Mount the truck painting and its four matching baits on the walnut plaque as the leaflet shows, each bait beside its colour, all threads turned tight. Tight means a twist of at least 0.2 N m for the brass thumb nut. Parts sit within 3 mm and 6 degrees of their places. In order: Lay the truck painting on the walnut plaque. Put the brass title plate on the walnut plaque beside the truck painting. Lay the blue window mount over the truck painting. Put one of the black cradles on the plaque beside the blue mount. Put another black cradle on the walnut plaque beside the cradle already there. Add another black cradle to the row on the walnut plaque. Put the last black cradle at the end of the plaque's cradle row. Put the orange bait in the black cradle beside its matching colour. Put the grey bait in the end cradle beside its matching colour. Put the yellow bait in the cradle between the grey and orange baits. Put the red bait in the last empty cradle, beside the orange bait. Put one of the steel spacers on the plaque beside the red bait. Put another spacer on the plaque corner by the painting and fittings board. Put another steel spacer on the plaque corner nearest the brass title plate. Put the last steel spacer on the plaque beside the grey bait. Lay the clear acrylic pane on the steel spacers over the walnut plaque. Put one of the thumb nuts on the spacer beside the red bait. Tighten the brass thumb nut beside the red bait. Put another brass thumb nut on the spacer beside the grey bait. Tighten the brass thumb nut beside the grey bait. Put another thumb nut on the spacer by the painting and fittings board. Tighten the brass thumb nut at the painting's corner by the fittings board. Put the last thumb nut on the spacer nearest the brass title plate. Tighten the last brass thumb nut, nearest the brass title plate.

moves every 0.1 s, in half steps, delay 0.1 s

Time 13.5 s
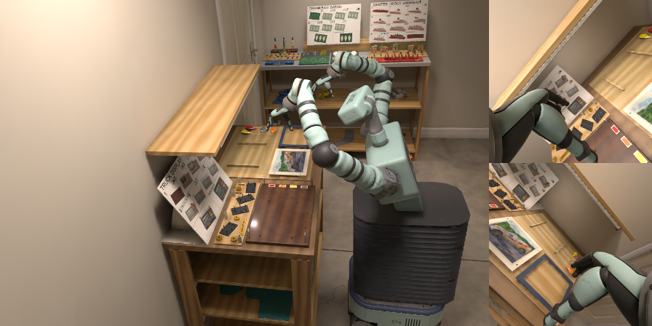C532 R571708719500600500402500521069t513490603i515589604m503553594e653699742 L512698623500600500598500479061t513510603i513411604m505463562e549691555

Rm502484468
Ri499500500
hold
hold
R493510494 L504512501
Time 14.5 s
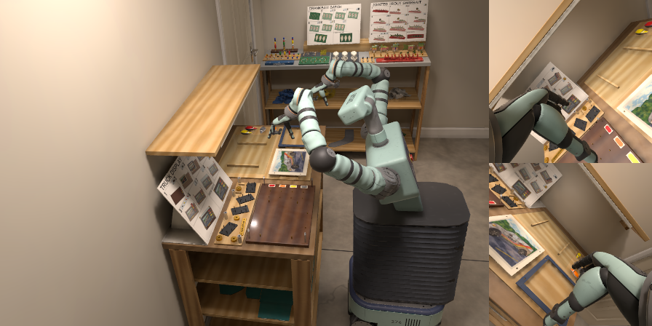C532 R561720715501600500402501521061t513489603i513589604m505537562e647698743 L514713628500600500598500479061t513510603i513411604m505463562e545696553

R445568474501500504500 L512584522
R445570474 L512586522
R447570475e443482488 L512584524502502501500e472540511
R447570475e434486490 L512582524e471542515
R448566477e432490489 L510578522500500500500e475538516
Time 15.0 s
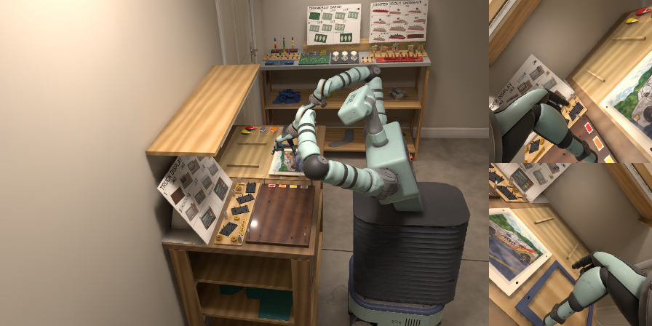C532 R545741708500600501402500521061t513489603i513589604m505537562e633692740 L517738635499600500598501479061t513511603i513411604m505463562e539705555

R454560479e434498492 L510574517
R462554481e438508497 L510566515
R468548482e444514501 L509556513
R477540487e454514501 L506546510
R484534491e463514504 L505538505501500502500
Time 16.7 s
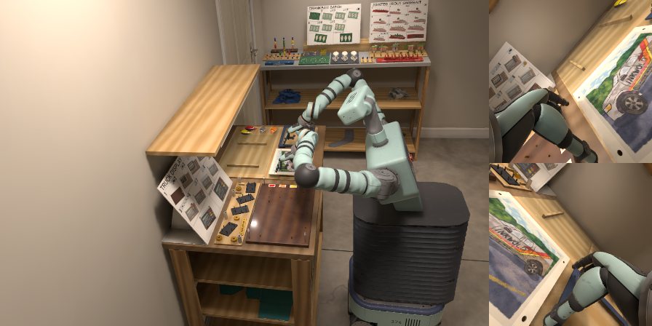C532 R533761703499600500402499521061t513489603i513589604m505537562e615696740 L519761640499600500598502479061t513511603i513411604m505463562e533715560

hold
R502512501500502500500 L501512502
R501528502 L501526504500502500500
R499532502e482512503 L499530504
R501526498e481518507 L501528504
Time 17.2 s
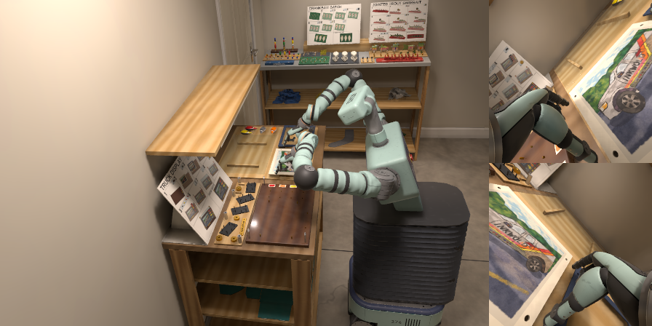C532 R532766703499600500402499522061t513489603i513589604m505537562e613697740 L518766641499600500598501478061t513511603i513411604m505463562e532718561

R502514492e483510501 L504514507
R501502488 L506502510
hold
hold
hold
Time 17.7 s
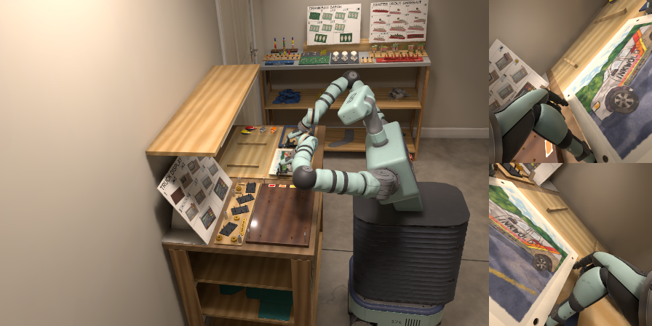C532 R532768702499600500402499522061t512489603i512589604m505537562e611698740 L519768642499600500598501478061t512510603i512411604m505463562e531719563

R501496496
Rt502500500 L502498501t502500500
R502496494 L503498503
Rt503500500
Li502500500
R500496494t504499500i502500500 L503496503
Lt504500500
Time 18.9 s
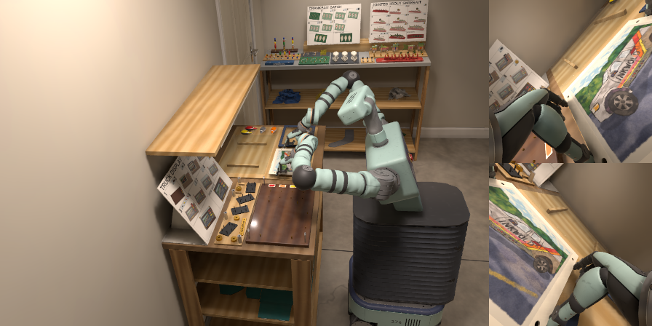C532 R532767702499600500402499522061t510489603i511589604m505537562e611697740 L519767643499600500598502478061t510510603i511411604m505463562e532718563

R502460492i504501500 L506460502i505498500
R502454492499500502500t509500500i505501500 L506456502t508500500
R504452493 L507452504t509500500i506499500
R509456490t509500500 L512456501t508500500
R515462490t510500500i506501500 L518464501t509500499
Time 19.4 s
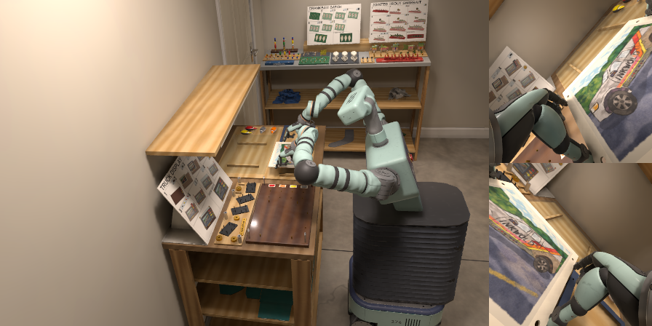C532 R533756701498600500403498522060t511489603i511588604m505537562e615696740 L520756643499600500598501478060t511510603i512411603m505463562e534712563

R520474489t512500500i506502500 L523474500t509499500
R522484488500500500500t511501500 L523484498t509498500i506500500
Rt511501500i506503500 L516490501t509497501i506500501
R505494491t511502500i506502500 Lt508497500
Rt509502500 Lt508498500i507501501
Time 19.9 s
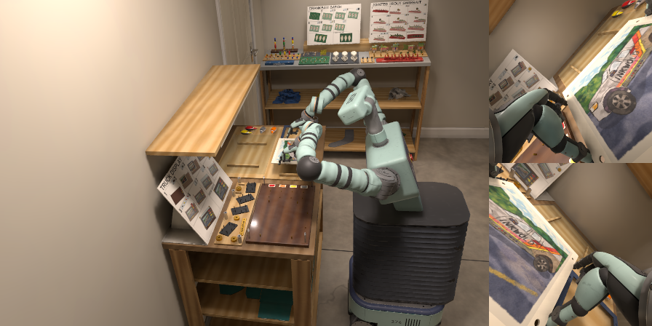C532 R536753701498600500403498522061t512490603i512589604m505537562e618696741 L523753642498600500598502478059t510508603i512409603m505463562e536709562

Rt509503500 Lt507499500
Rt504504500i506501500 Lt507499500i507502501
Rt506503500 B500502500
Rt505502500i506500501 Li507502501 B500509500
Li507502501 B501518500
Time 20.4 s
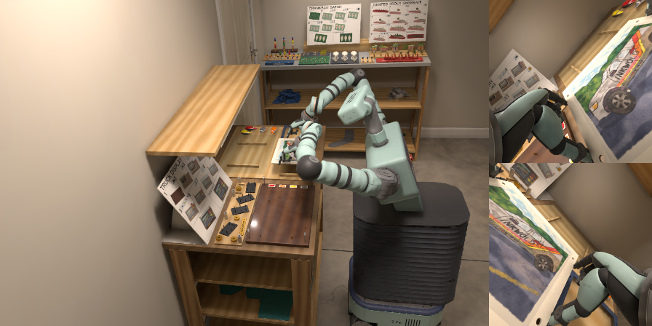C532 R536753700498600500403498523059t511492602i512590603m505537562e618695739 L523753641498600500598501479058t510508602i512410603m505463562e535708561

Rt504502500 Li507503501 B501527500
Rt506501500i506499501 Lt506499500 B501535500
Rt506501500i507498501 L504496499t505499501i507504502 B502543501
Lt506499500i507505502 B502551501
Rt507501500 Li507507503 B502557501
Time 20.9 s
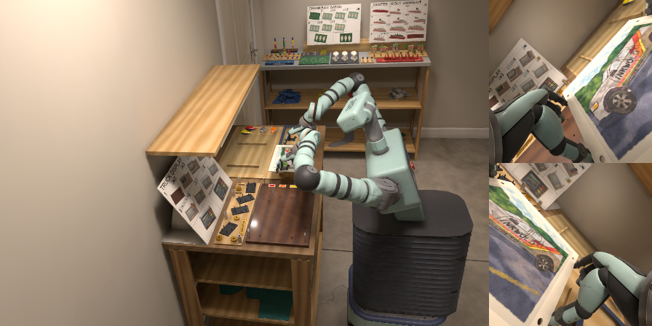C532 R531753679499600500403499523058t510493602i512590603m505537562e612695718 L518753620499600500598501479058t511508602i513412603m505463562e530708540

Ri507498501 Lt504498501i507508503 B502561501
Ri507498502 Lt504498501i507509503 B502564501
Li507509503 B502566501
Rt505501500 Lt504497500i507509502 B502567501
Rt507501500 Lt506497500 B502567501
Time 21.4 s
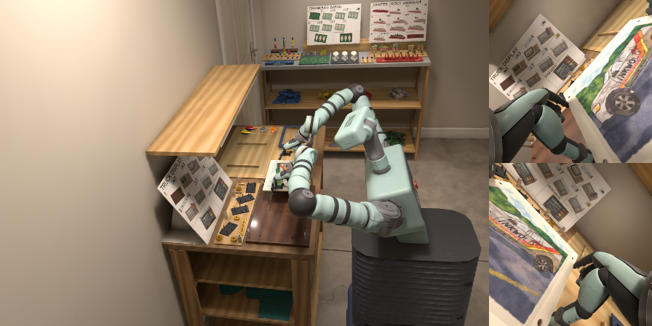C532 R522753643499600500403499522058t509493602i513590604m505537562e604695684 L509753584498600500598502480056t511509602i513417605m505463562e522708505

Ri506498501 Lt504497501 B502565501
Ri506497501 Lt503498501 B502562501
Rt508501501 Li507506502 B502557501
Lt505498500 B502551501
Lt504498500 B502545501
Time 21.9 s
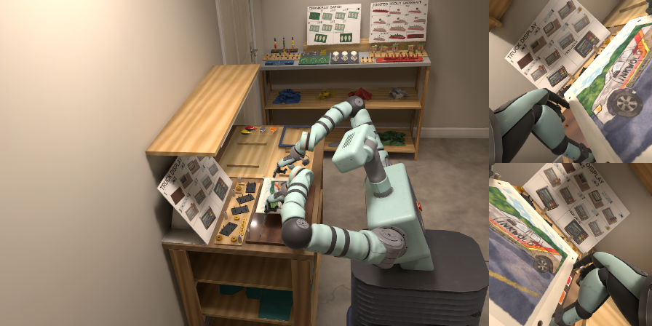C532 R514753610499600501402499522058t509491602i513588604m505537562e595695651 L501753551499600500598501480054t512507603i513419606m505463562e514708472

Ri506499501 Lt501498500 B501537500
Lt504499500 B501528500
Lt504499500 B501520500
Ri506497501 Lt505499500 B500511500
Lt504499501i507504501
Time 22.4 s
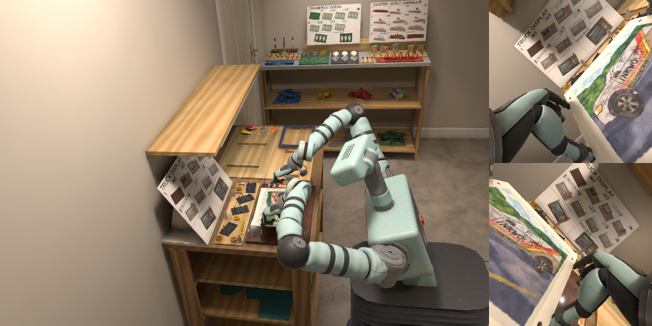C532 R510753596499600501402499522059t509491602i513588604m505537562e592696637 L497753537499600500598501480053t512507602i513420606m505463562e511708458

Ri506496501 Lt501499501i507503501
Ri506496502 Lt505499501
Ri506495502 Lt505499500
Ri505494502 Li507502501
Ri505493502 Lt506500499
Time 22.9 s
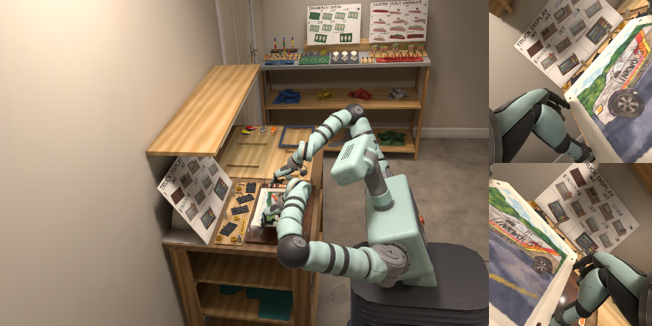C532 R510753596498600500402498522058t509490602i513586605m505537562e592695637 L498753537499600500598501480053t512507603i513420606m505463562e511708458

Ri505493502 Lt504500500
Ri505493502 Lt506500500i507502500
Lt504499500i506501500
Ri505493502 Lt506499500
hold
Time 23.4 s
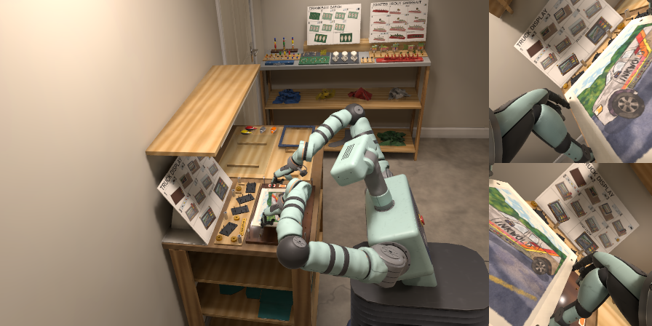C532 R510753596498600500402498522057t510490602i513582605m505537562e592695637 L498753537499600500598501480053t512506602i513419605m505463562e511708458

Ri506494502
Lt505500500
Li506502501
Rt506504501
Ri506495501 Li506503501
Rt507503501i506496501
Rt506502501 Li506503501
Rt505502500i506497501
Rt507501500 Li506503501
Rt506501500
Rt507501500
Rt505502501
Rt506502501
Rt506502500
Rt503502500i507497501 Li505504501
Rt507501500
Rt506501500
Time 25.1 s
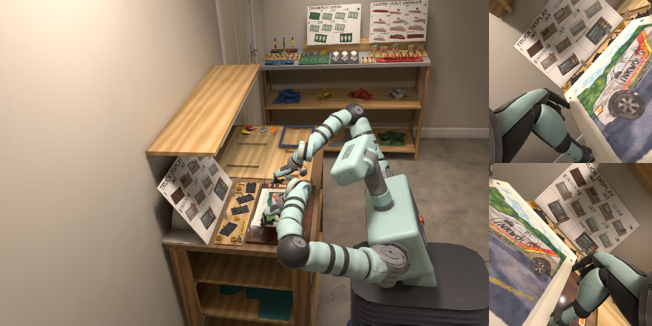C532 R510753596499600501403499522054t510493602i513582606m505537562e592695637 L498753537498600500598501480052t512507602i513420606m505463562e511708458

Rt503502500
Rt507501501
Ri506496501
Rt507501501
hold
Ri506496501
Rt507501500
hold
R502498492 L505498505
R502506492i506496501 L505506505
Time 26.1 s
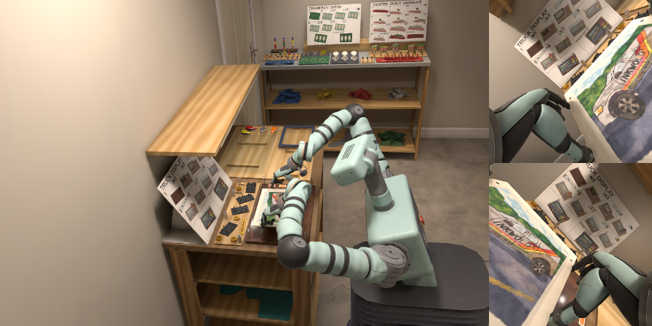C532 R511753596499600501402499522054t510492603i513581606m505537562e592695637 L498753537498600500598502480052t511507602i513420606m505463562e511708458

R500514492t506502500i506495501 L505516505
R500522494 L503524505
R500524494 L503526505
R502524494 L502524507
R502522494t505501500i505495501 L504522507
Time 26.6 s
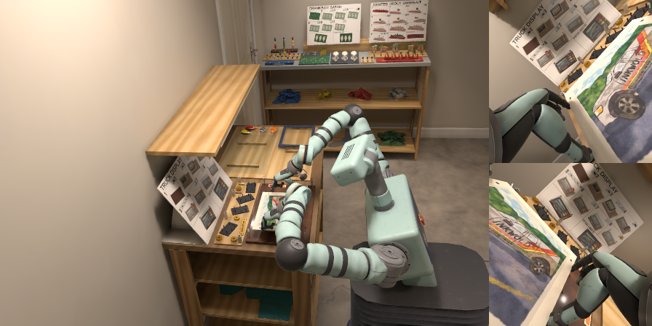C532 R510759597499600501403499522054t511492602i514580606m505537562e590696638 L497759538499600500598501480052t512507602i513420606m505463562e509712459

R502518494 L505518505502504501500
R502514492499500502500i505494502 L503516505
R500510492 L503512505
R500506494500498500500t503502501i504494502 L505506504
Rt505502501i504495501
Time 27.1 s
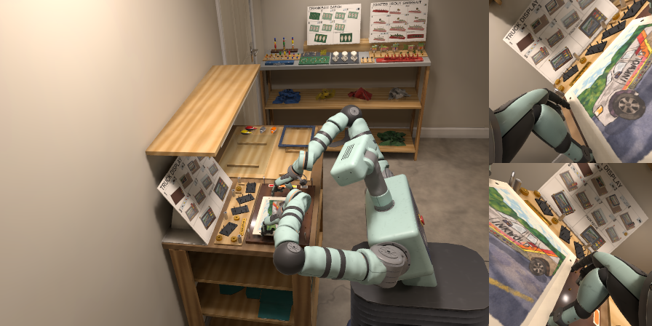C532 R510765597498600501403498523053t511492602i514579606m505537562e589697637 L497765538498600500598502479052t512507602i513420606m505463562e508715459

Rt502502500 Li505502501
Rt506501500i504498500
Ri504499500
R502496492t505501501i504500500
Rt504501500
Rt504501500
Rt506501500 Li505502500
Li505501500
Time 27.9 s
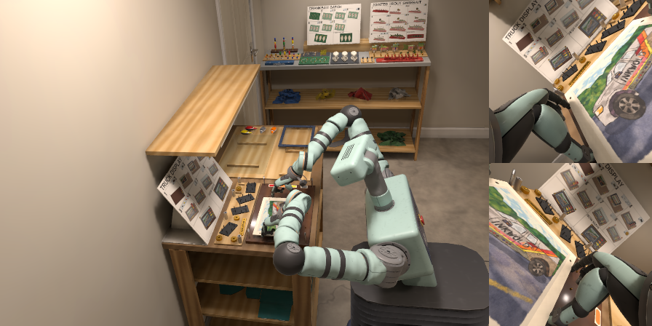C532 R510765597498600501403498523052t511494602i514579606m505537562e589697637 L497765538498600500598502479053t512507602i514420606m505463562e508715459

Rt504500500i504499500
Rt506500500 Li504502501
Rt507500500
Ri503499501
Rt506500500
Ri503498501
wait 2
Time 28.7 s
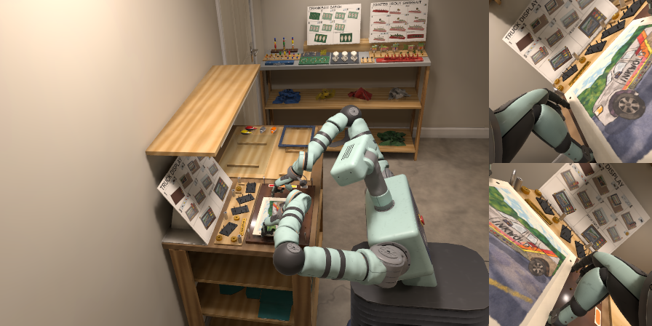C532 R510765597498600501403498522052t512493602i513579606m505537562e589697637 L497765538498600500598502479053t512507602i513420606m505463562e508715459

hold
Ri504499500
hold
hold
hold
hold
Ri503499501
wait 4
Li503502500
Ri504499500 L503498503
R500496494i504500500
R500496494501498502500 L505498505502500501500
R500496494 L505498505i504502501
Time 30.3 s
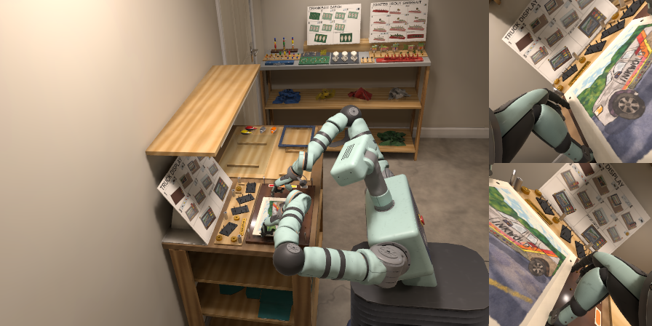C532 R510765597498600501402497522052t511493602i513580606m505537562e589697637 L497765538498600501598502479053t511507602i513420605m505463562e508715459

R500496494 L503498503
R500500494500498500500 L503502503i504503501
R500502494 L505502504i504504501
R502502494 L505502504
R502500492 L503502503i504504501
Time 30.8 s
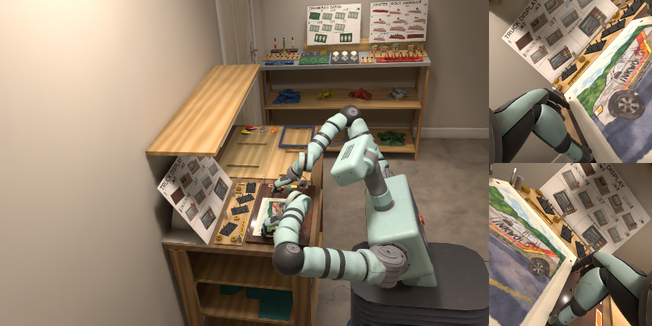C532 R510766598498600502402497521052t511494602i513580606m505537562e588697637 L497766538498600501598502479052t512507602i513420606m505463562e508716459

R502500492i504499501 L503504503i504504501
R500500492
Li504504501
R502496492
Rt506500500i504499500
hold
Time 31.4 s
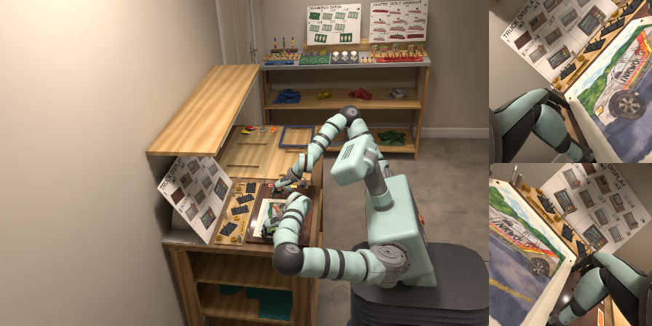C532 R510767598498600502402497521052t511494602i513580606m505537562e588697637 L497767538498600501598502479052t512507602i513421606m505463562e508717459

Ri504500500
hold
Lt505499500
Li505504501
hold
Lt506499500
hold
Ri504499501 Li504503501
hold
Lt505499501
Li504503501
Li504502501
Ri504500500
Lt505499500
Ri504501500 Li504502500
Li504501500
Lt506499500
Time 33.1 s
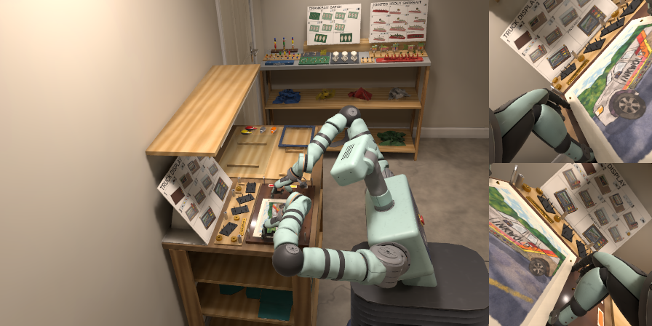C532 R510767598498600502402497521052t511494602i513580606m505537562e588697637 L497767538498600501598502479052t512507603i513421606m505463562e508717459

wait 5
Lt505500500
R501496496 L504496501i504502501
R503496503 L502496492
R506490510 L500490485
R507478512 L500478485500500500500t504499500
R505468512t501500501i499504499 L500470485t498501501i499497499
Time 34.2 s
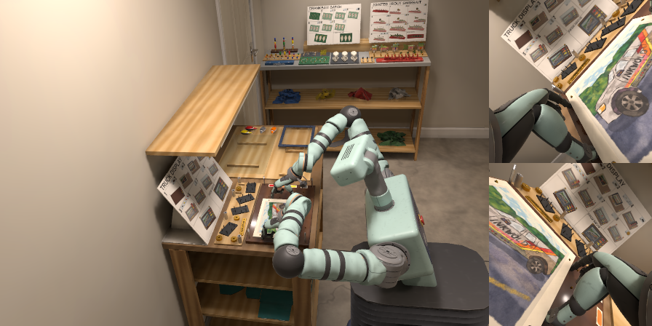C532 R510766599498600501402497521053t516493602i517581606m505537562e590698639 L497766536498600501598502479052t517507603i517421607m505463562e508716457

R504470507t497497501i497507498 L501470490t496503501i496491498
R503476503i496507498 L502476494i496490498
R502486501 L501486496t497503500
Rt499499500i499502499 Lt499501500
Rt499499500
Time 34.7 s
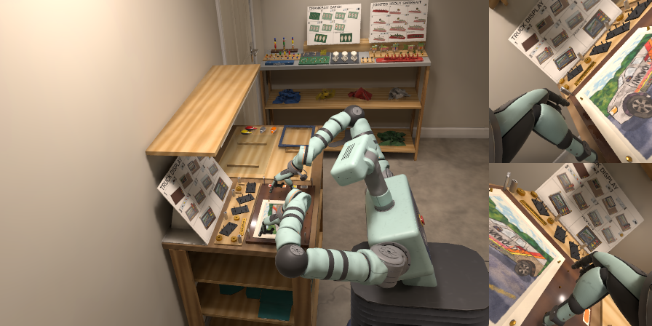C532 R510761601497600501402497521060t514490603i513588604m505537562e592698640 L497761535498600501598502479060t513510603i513413605m505463562e510713455

Li500498499
hold
hold
hold
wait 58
R505480497
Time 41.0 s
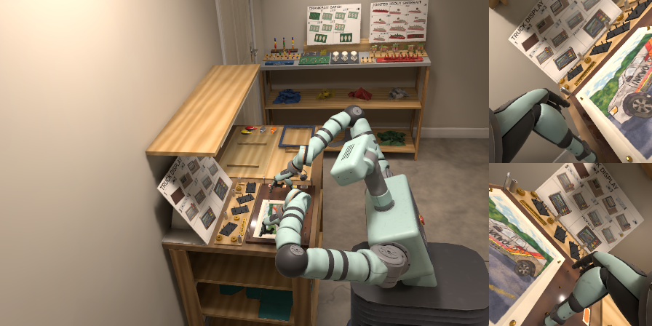C532 R510761601497600501402497521061t513489603i513589604m505537562e592698640 L497761535498600501598502479059t513510603i513415605m505463562e510713455

R510462494
R519450493499500498500
R528444489
R529450487499500498500
R526462489
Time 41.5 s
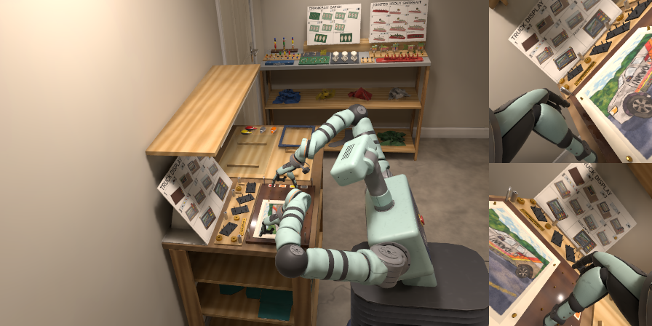C532 R515750599498600500402498521061t513489603i513589604m505537562e598698641 L497761535498600501598502479059t513510603i513415605m505463562e510713455

R521480491
R514496494501500498500
hold
hold
hold
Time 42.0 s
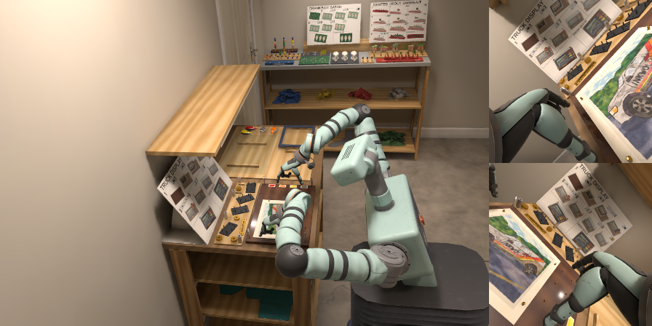C532 R518747598500600500402500521061t513489603i513589604m505537562e599698641 L497761535498600501598502479059t513510603i513415605m505463562e510713455

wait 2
L501484498
L501468498
L502456499
L502452499
L502456499
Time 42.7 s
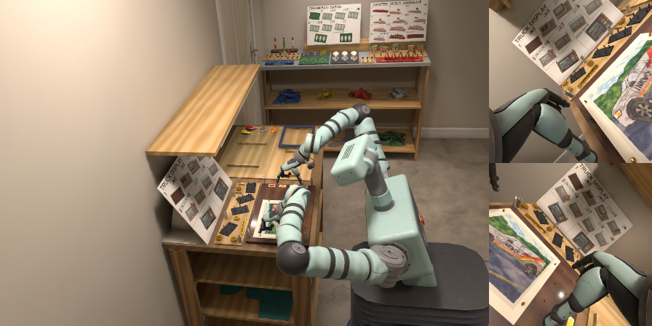C532 R518747598500600500402500521061t513489603i513589604m505537562e599698641 L497754535498600501598502479059t513510603i513415605m505463562e512709455

L502460499
R502498499 L502468499
L501478498
L501488498
hold
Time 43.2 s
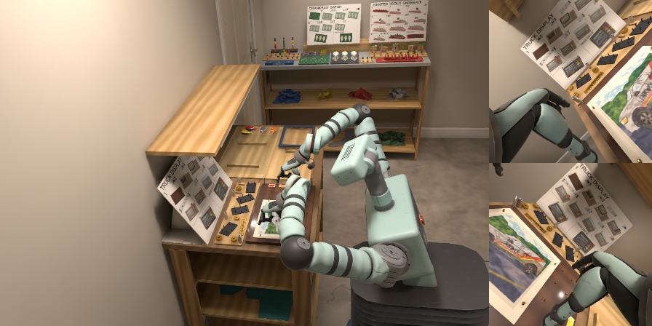C532 R518747598500600500402500521061t513489603i513589604m505537562e599698641 L497746535498600501598502479059t513510603i513415605m505463562e513706455

hold
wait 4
L498496499502502501500
L496494501506504502500
L491492504508506500500e501504490
L486490504510508501500e504500487
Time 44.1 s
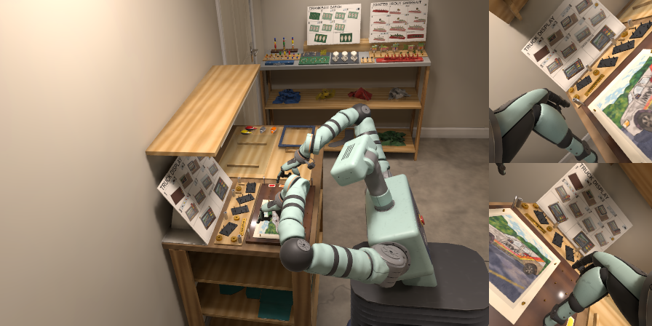C532 R518747598500600500402500521061t513489603i513589604m505537562e599698641 L495745536498600505597503476059t513510603i513415605m505463562e513706453

L482488505513510504500e505500481
L475484507515512506500e506500479
L471478508516516509500e504506478
R502496499 L465472507519520514500e506508473
L461466506522524519500e512502464
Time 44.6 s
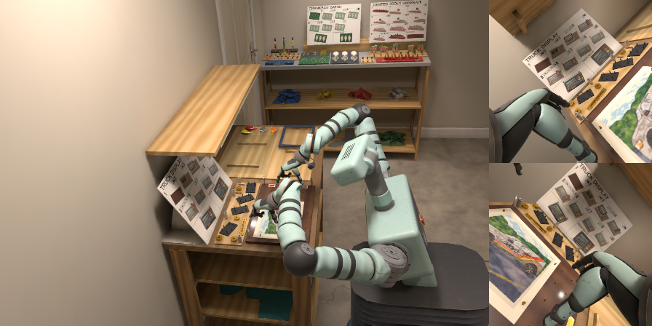C532 R518747598500600500402500521061t513489603i513589604m505537562e599698641 L487741539493598519592514464059t513510603i513415605m505463562e515706447

L459458505522528525500e512504464
L456450502520530533500e512506464
Re493504502 L455444498519534543500e515506463
L457436496513540556500e515508463
L461428497505546572500e513508470
